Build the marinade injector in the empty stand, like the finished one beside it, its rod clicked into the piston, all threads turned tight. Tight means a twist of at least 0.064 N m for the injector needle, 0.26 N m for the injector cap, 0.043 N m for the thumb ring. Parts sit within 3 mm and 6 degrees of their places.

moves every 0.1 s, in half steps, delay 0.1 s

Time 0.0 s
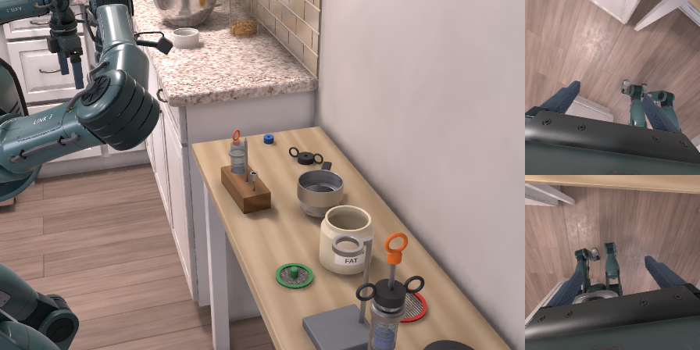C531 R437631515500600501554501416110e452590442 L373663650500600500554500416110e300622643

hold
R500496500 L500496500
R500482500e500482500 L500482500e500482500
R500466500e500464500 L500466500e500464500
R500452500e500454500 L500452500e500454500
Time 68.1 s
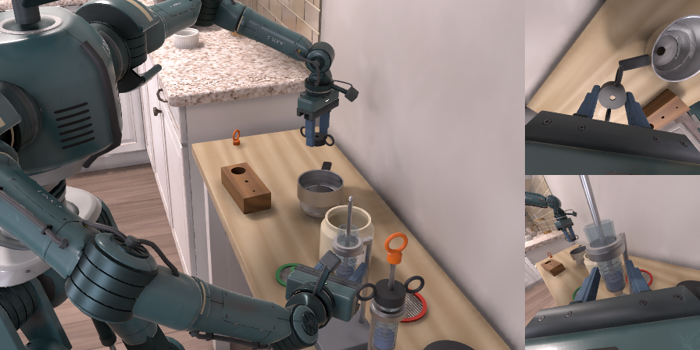C531 R536674468548513587588500452046e456621394 L533685603500600501433501425044e464603618

L510448400498522502500
L508448400498524502500
L506448401500522500500
Re502500500 L504448401500522500500e538486478
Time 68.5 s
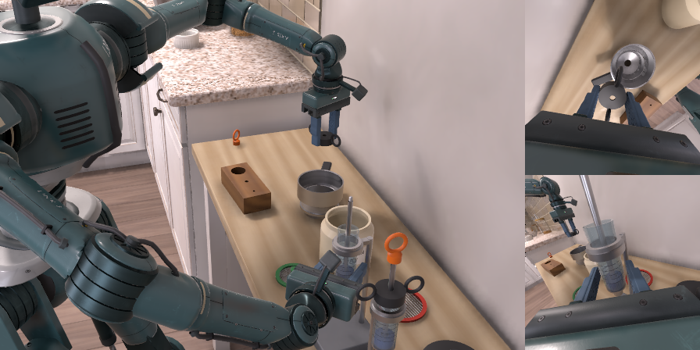C531 R536674468548513587588500452046e456621394 L536673582500600500422500438044e470602615

L500450400500522500500e541482473
L500448402500522500500e543480469
L498448402498522500500
L498448402498522500500
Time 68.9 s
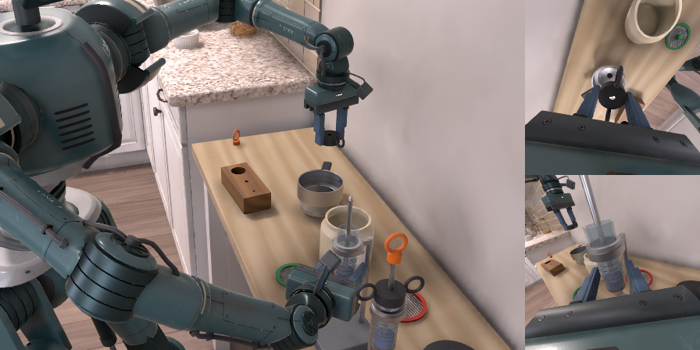C531 R536674468548513587588499452046e456620394 L536662561500600501413500451044e478599609

L496448401500524500500
L496448401500522500500
L496448401500522500500
L494448401500522500500
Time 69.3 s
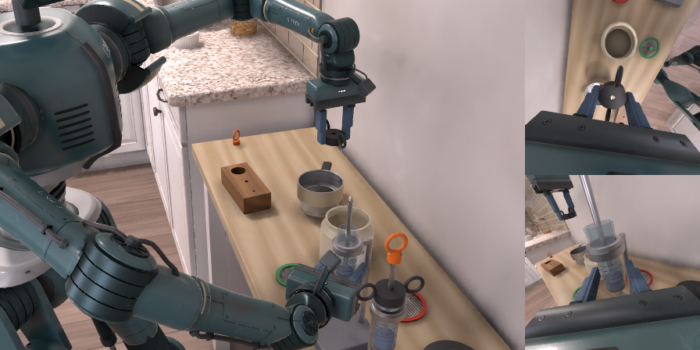C531 R536674468548513587588499452046e456620394 L536651540500600500406500466044e488595600

L494450401500522502500
L494450401500522502500e540466428
L496450399498522500500
L496452399500522500500
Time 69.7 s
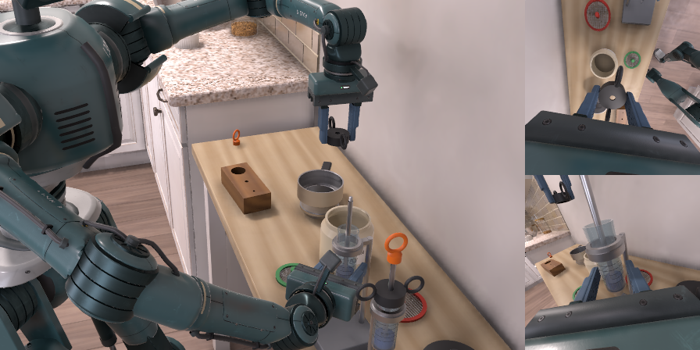C531 R536674468548513587588500452046e456620394 L535640519499600501402500482044e498589586

L496456399500522500500
L495456397500522498500
L497458396498520498500
L497460396498514500500
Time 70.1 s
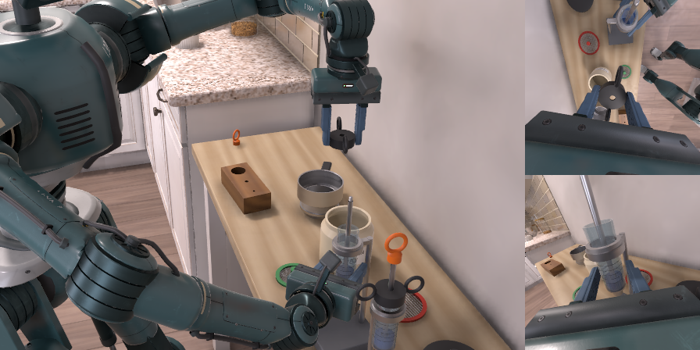C531 R536674468548513587588500452046e456620394 L534630497500600501400500498044e505583567

L499466394500508500500
L500472392
L501480394
L500496410
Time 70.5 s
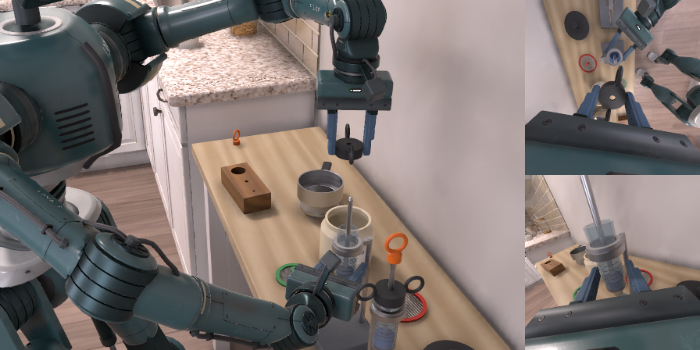C531 R536674468548513587588500452046e456620394 L534624474500600501400499503044e507579545

L501520436
L503534465
L503538487
L502530498
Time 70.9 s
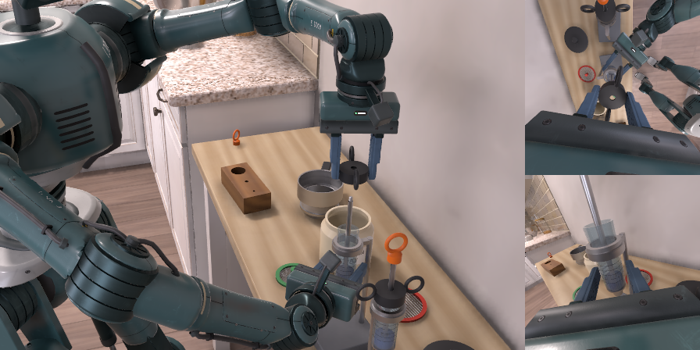C531 R536674468548513587588500452046e456620394 L535628462500600501400500503044e505581530

L500518502
L500508502
L500504500
hold
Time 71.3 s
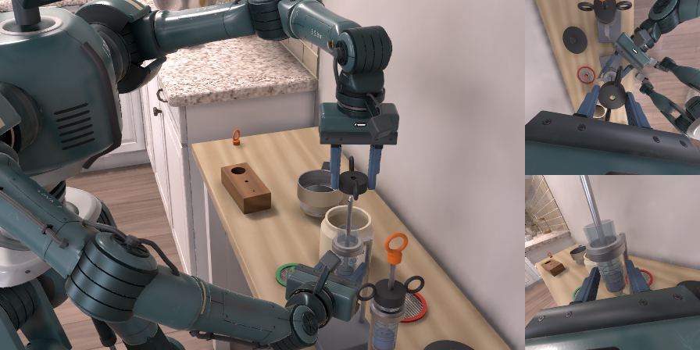C531 R536674468548513587588499452046e456620394 L535631462500600501400500503044e506583530

L500500500
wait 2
L500506512498492500500
L501516524498486500500
L501530524500488500500
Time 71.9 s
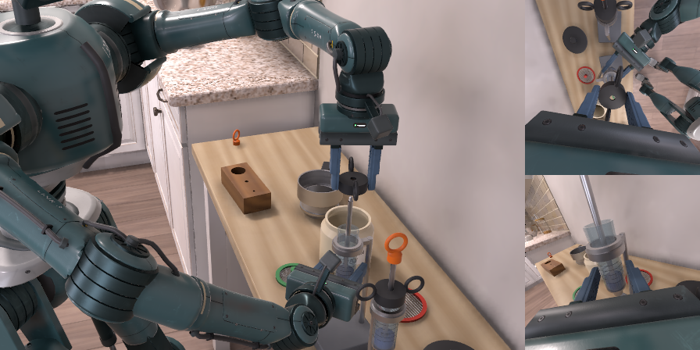C531 R536674468548513587588500452046e456620394 L535632463500600500400500501044e506583532

L501542514500492502500
L499550504
L500554500
L500554500
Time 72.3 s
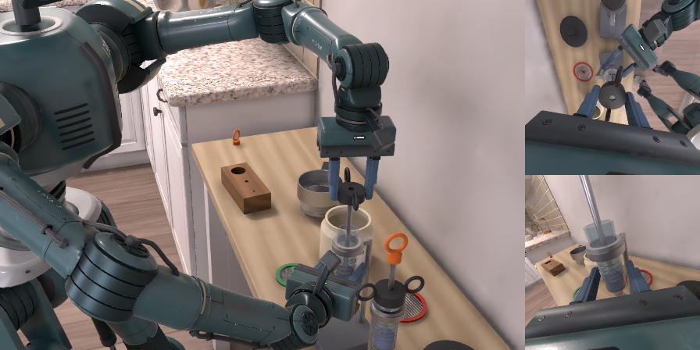C531 R536674468548513587588500452046e456620394 L535640466499600500400499494044e508587536

L498554500
L500544500
L500534500
L500524500
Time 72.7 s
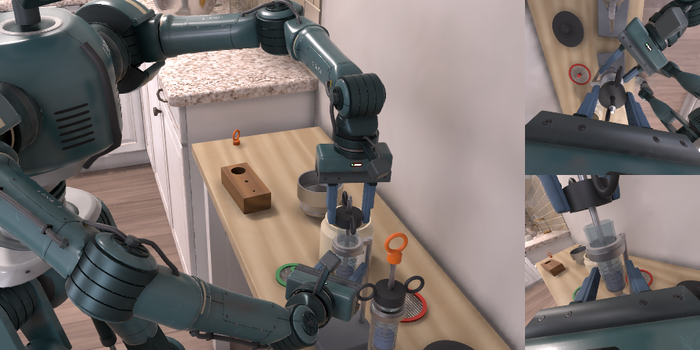C531 R536674468548513587588500452046e456620394 L535651466499600500400499495044e508592536

L500518500
hold
L500506500
hold
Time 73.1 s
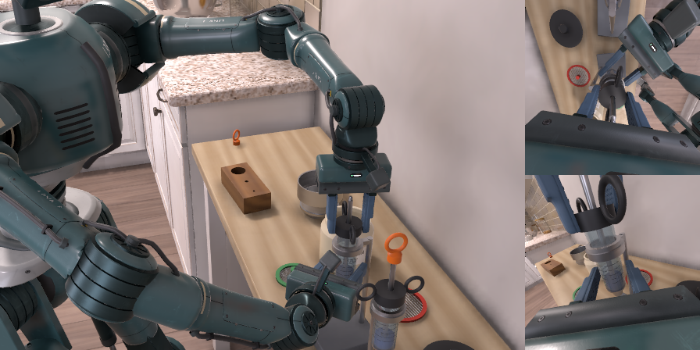C531 R536674468548513587588499452046e456620394 L535655466499600500400499495044e509594536

hold
hold
L500500502
R500500500500500500483 L500502502
L500502502
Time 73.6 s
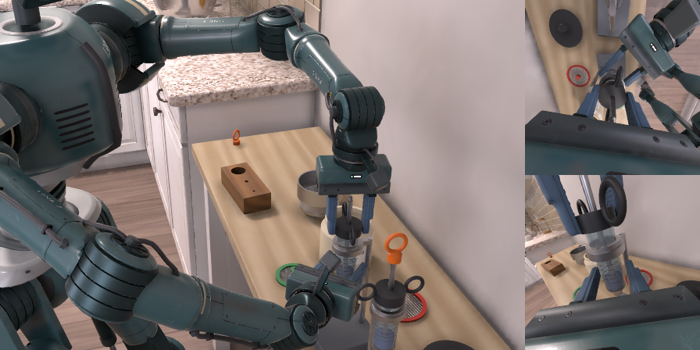C531 R536674468548513587588499452046e456620394 L535655466499600500400499495044e509594536

hold
hold
L500500502500508500500
L500500502500546500500
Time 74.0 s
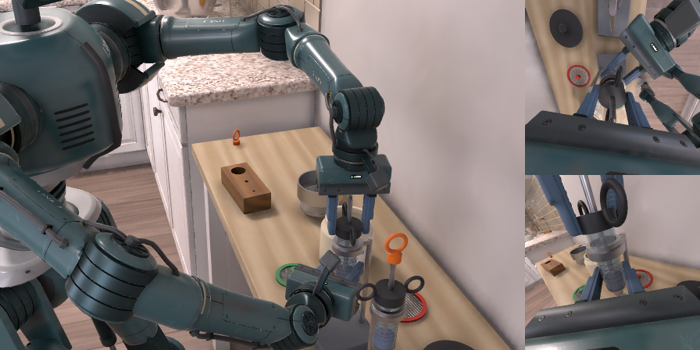C531 R536674468547513587588499452036e456620394 L535655466500600500400500495044e509594536

R500500500500500500490 L500500502500588500500
L500500500500608500500
L500500500500612500500
L500500500500614500500
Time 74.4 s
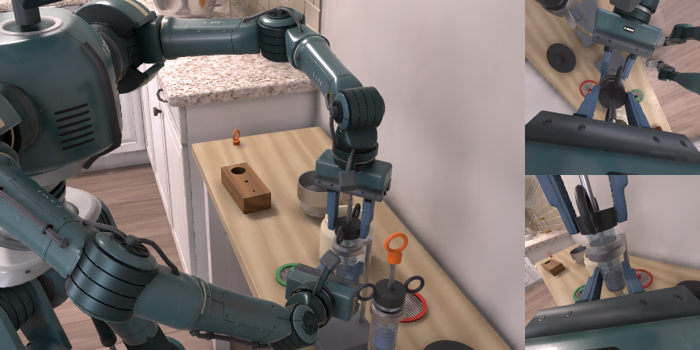C531 R536674468547514587588500452035e456620394 L535656466500600500416500554044e509595536

L500500500500614500500e500498498
L500500500500614500500
L500500500500614500500
L500500500500614500500
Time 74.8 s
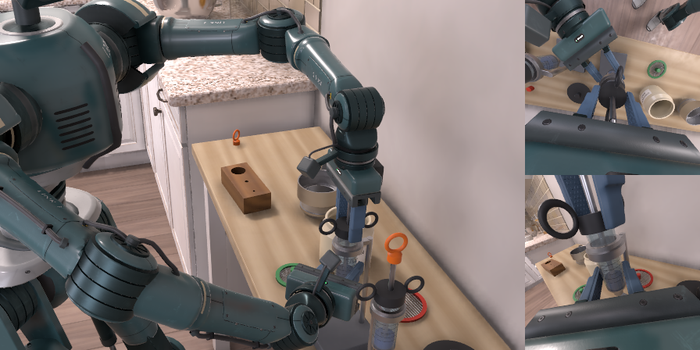C531 R536674468547514587588500452035e456620394 L535656466500600500484500599044e509596536

L502500500500614500500
L500500500500614500500
L500500500500614500500
L500500498500614500500
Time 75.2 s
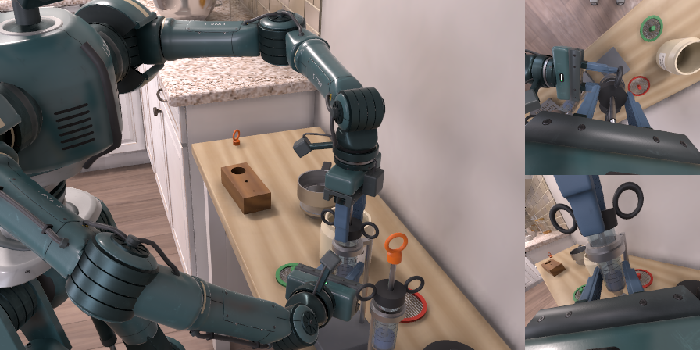C531 R536674468548514587588500452035e456620394 L535656466500600500562500579044e509597536

L500500498500614500500
L500500498500614500500
L500500500500614500500
L498500500500614500500
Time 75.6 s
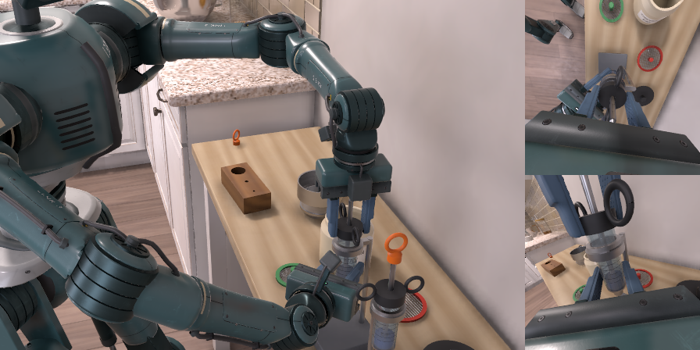C531 R536674468548513587588500452035e456620394 L535656466500600500600500507044e509598536

L498500500500614500500
L498500500500614500500
L498500500500614500500
L498500500500614502500
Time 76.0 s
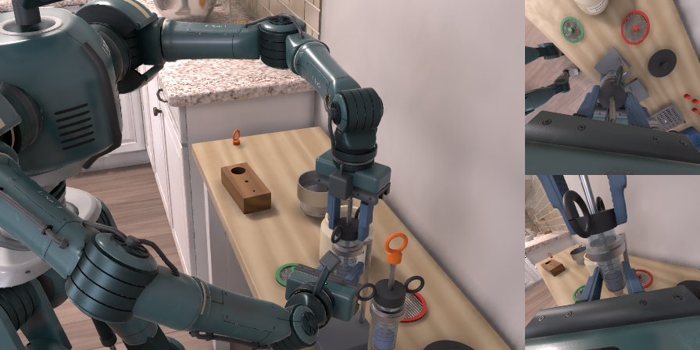C531 R536674468548513587588500452035e456621394 L535656466501600500573500431044e509599536

L498500500500614502500
L500498500500614500500
L500498500500614500500
L498498500500614500500
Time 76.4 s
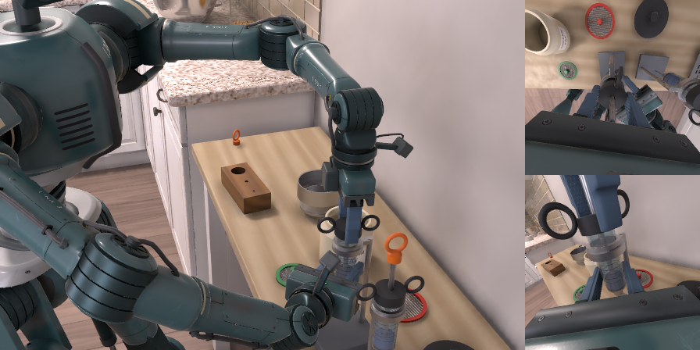C531 R536674468548513587588500452035e456621394 L535656466500600499498499400044e509599537

L498500500500614500500
L500500500500614500500e498494502
R500500500500500500510 L500500500500606500500
R500500500500500500507 L500498500500568500500
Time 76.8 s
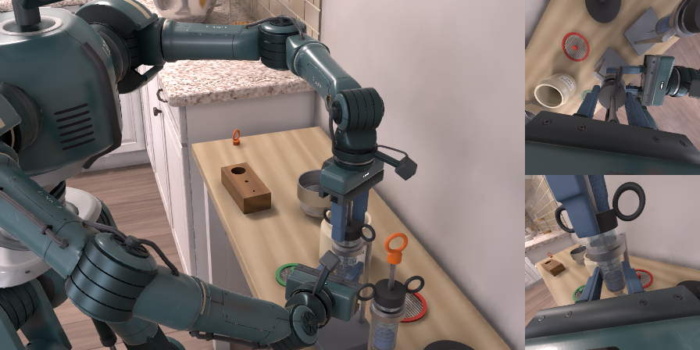C531 R536674468548513587588500452035e456620394 L535656466500600499425499434044e509599537

L500498500500526500500
hold
L500500502502492500500
L500498500502454500500
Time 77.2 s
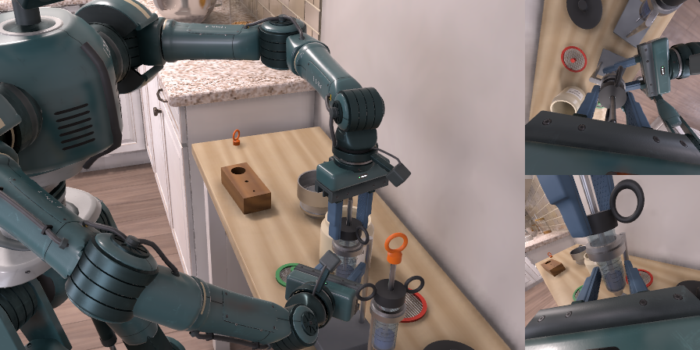C531 R536674468548513587588500452042e456620394 L535656466499600500413499450044e509599537

L498496500500412500500
L498496500500392500500
L500496500500388500500
L500496500500386502500
